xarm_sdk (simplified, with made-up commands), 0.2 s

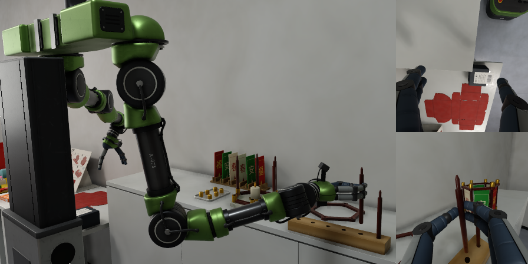R 591 -570 175, 76 -65 0, -65 -76 0, 6, tips 0 -13 144, 12 10 146, -12 10 146. L 529 683 85, 0 0 -100, -100 0 0, 126, tips 0 75 145, 12 -74 147, -12 -74 147. Base. Camera -490 -996 509, 70 70 -14, 71 -71 -3
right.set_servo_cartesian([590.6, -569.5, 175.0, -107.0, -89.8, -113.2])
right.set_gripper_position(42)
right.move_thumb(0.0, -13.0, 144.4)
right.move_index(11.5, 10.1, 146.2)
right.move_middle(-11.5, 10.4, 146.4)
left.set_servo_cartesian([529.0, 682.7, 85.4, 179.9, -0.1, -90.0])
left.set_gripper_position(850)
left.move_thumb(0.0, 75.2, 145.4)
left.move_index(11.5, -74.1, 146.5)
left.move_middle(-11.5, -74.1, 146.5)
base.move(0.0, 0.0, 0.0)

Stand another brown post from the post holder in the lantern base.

right.set_servo_cartesian([593.5, -541.4, 177.6, -127.6, -89.9, -89.6])
right.set_gripper_position(0)
right.move_thumb(0.0, 2.5, 137.1)
right.move_index(11.5, -1.7, 140.7)
right.move_middle(-11.5, -2.2, 140.7)
left.set_servo_cartesian([528.9, 682.7, 85.4, 179.8, -0.1, -90.0])
